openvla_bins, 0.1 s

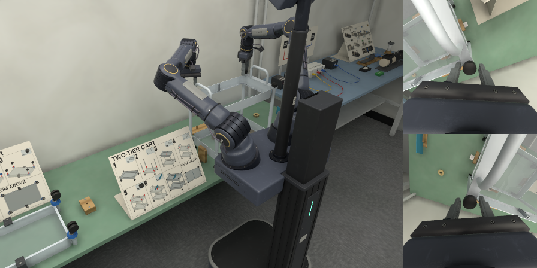R 250 -363 1827, 0 84 54, -43 49 -76, 43. L -61 -233 1631, 0 84 54, -99 8 -13, 43. Base. Camera 1791, -1 -84 -55

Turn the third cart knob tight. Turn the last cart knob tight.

128 128 128 128 97 108 99 128 128 128 128 107 114 99 128 128 128
